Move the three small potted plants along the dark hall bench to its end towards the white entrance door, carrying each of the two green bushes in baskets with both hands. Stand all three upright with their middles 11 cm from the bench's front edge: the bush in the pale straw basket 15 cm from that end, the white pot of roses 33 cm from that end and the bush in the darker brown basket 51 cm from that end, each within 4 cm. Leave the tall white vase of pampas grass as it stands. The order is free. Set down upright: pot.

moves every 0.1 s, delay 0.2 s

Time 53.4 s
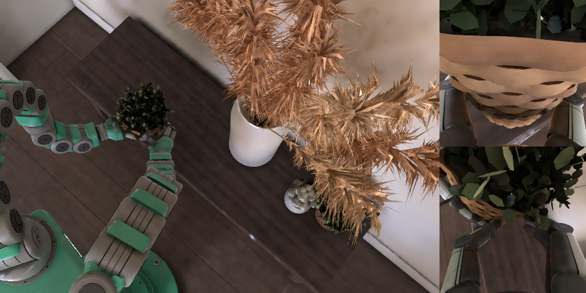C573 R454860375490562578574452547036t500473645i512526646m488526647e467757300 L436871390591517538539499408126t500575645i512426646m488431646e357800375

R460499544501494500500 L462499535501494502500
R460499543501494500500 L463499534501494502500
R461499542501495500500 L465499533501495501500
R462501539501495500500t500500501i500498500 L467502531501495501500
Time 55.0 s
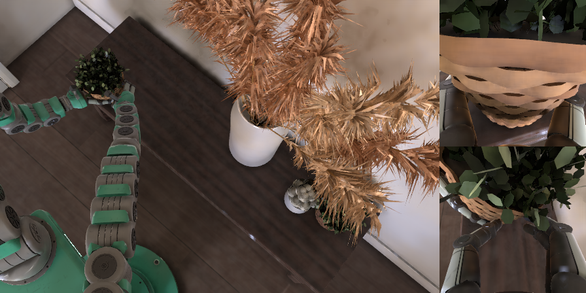C573 R414874419474562574562452562036t500473646i512526647m488526647e437790319 L394885430581517557558499418126t500576644i512427646m488432646e327813374

R503497492e494490498 L502502506
R510495486 L500502512500499501500
R516493481i500497499 L498501518500497500500i500522505m500535503e502503502
R518493480i500500499 L497500519500497500500
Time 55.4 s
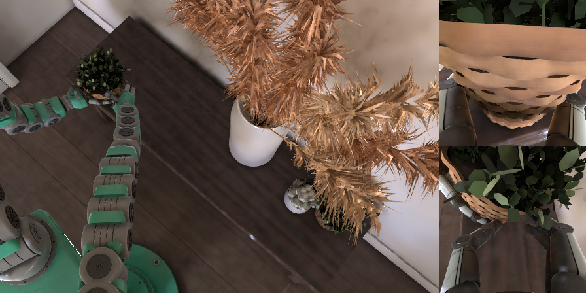C573 R415874418474562574562452562036t500473645i512527647m488526647e436789319 L393886431580517557558499419126t500578643i512430647m488435647e327813374

R516495480i500501500 L496500517500497500500
R514496483 L498500513
R511496488 L498500510500498500500
R507497492 L498500507
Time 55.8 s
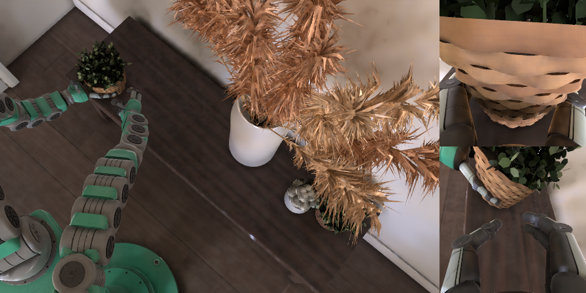C573 R422872410474561575562451562035t500473645i512525646m488526647e435782315 L393886438578517560561500420126t500579643i512431648m488436648e329815376

Lt500474508i500519504m500533502
hold
hold
Lt500476508i500518504m500531502
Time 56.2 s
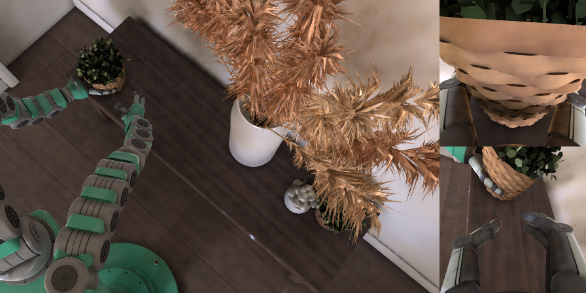C573 R425870406474561575562451562036t500473645i512526647m488526647e437780313 L392886441577517561562500421126t500579643i512431648m488436648e329815376

L500499500t500489505i500509503m500515503
Lt500501500i500499500m500499500
L500498500
L500498500t500501500i500499500m500499500
L500497500t500501500i500499500m500499501
Lt500502499i500497499m500497501
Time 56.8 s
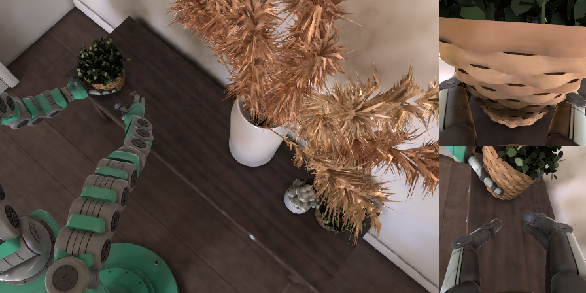C573 R425870406474562574562451562036t500473645i512526647m488526647e437780313 L392886441577517561562500421126t500582642i512429647m488433647e329815376

Lt500505496i500490494m500486495
Lt500510492i500484490m500482491
Lt500508494i500487492
Lt500502498
